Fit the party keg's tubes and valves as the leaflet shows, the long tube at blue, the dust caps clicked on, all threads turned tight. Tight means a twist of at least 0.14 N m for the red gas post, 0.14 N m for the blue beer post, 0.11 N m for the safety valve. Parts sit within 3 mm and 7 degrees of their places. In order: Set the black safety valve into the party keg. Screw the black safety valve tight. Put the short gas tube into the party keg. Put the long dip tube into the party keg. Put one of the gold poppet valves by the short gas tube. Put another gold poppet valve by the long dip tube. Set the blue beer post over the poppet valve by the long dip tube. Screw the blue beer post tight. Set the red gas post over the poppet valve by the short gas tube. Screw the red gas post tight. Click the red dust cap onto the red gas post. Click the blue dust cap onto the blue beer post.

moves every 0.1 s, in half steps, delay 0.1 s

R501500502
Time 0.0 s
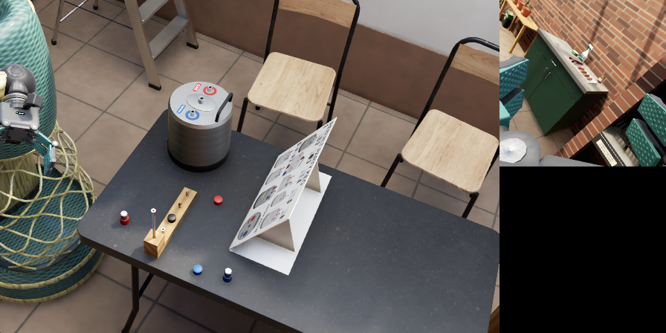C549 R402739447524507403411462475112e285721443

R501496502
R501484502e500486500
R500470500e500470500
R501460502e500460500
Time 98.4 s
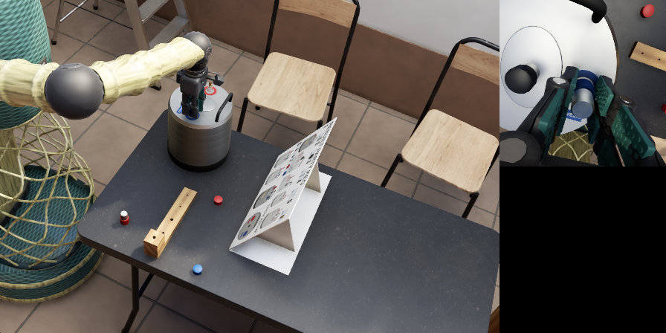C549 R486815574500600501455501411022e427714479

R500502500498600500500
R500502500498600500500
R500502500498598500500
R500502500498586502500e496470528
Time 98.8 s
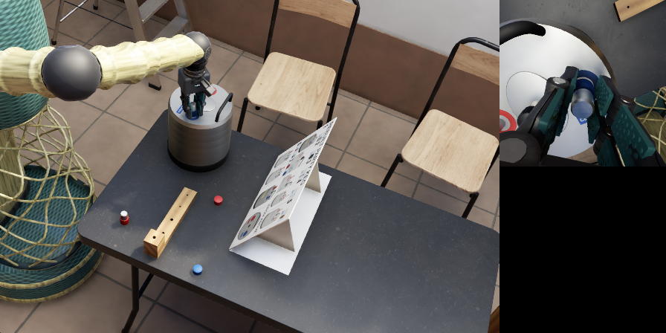C549 R486815574501600501406501467022e426705484

R500502500498570502500
R500502500498540500500
R500502500498514500500
hold
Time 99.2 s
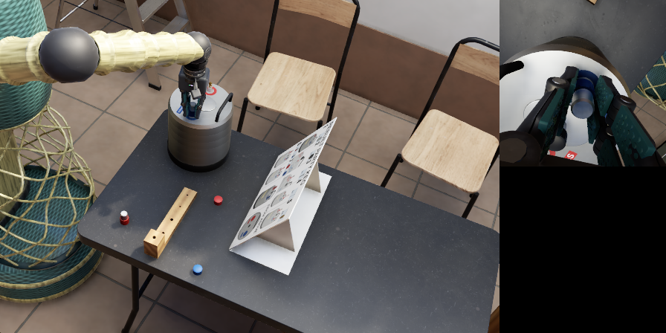C549 R486815574501600500402501518022e425699489

hold
R500500500500500500500
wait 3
R500500500500500500510
hold
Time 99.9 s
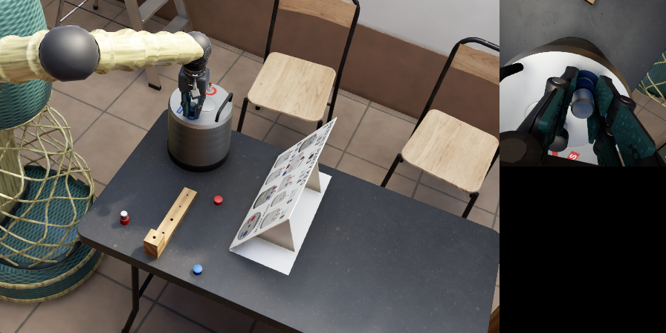C549 R486815574501600500402500520022e425699489

hold
hold
R500500500500496500500
R500500500500472500500
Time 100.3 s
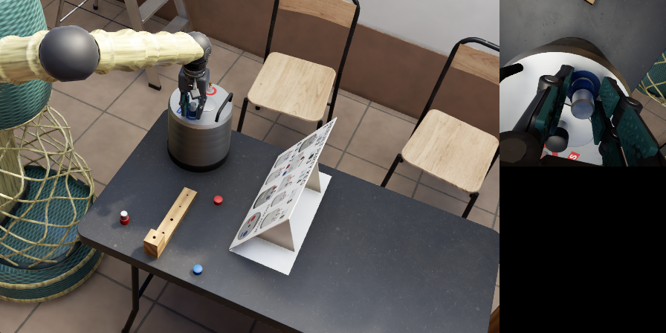C549 R486815574500600500402500520033e425699489

R500502500500444500500
R500502500500420502500
R500500500500404500500
R500500502500396500500
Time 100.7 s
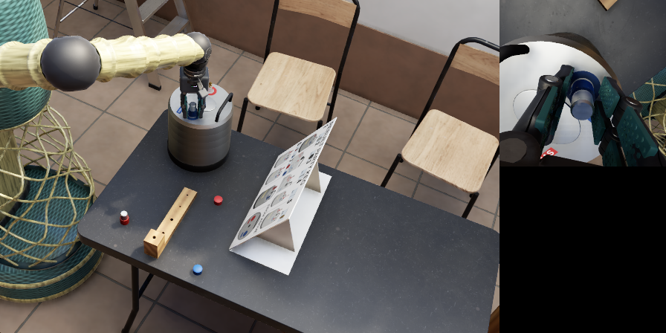C549 R486815574500600500402500481033e426704485

R500500502500396500500
R500500500500396500500
R500500500500398500500
R498500500502396500500
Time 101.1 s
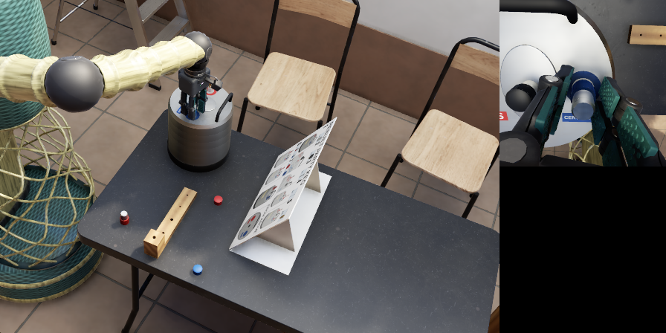C549 R486815574500600500446500416033e427712480

R498500502502396500500e505542478
R500500500500396500500
R500502500500400500500
R500500502500400500500
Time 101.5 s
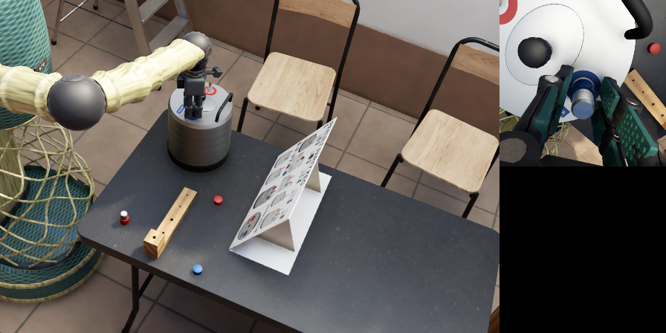C549 R486815574500600500522500403033e428721476

R500500502500402500500
R500500500500402500500
R500500500500400500500
R500500500500400500500e504532489
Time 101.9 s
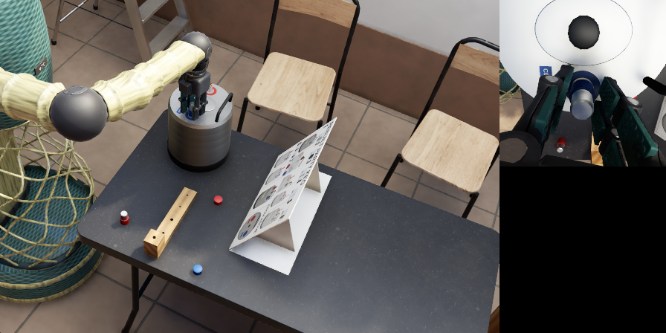C549 R486815574500600500584500445033e429726473

R500500502500400500500
R500502500500402500500
R500500500500402500500
R498500500500400500500
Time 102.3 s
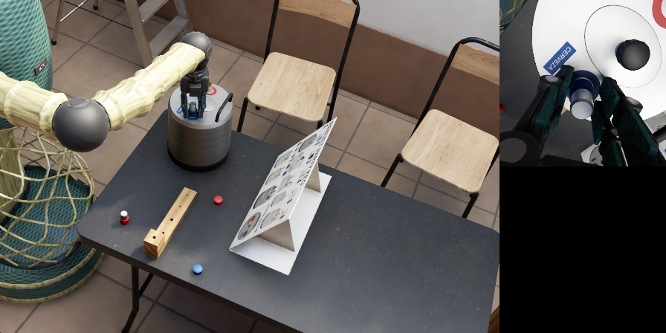C549 R487815574500600500598500519033e430732471

R498500502500402500500
R500498502500402500500e503524493
R500500502500400500500
R500502500500400500500
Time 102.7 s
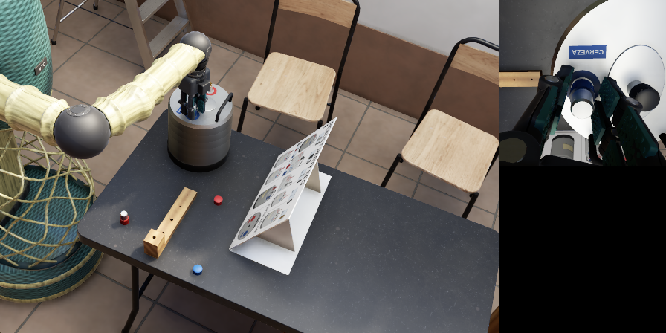C549 R486815574500600500558500582033e430737470

R500500500500400500500
R500500500500404500500
R500500500500412500500e501520496
R500500500500428500500
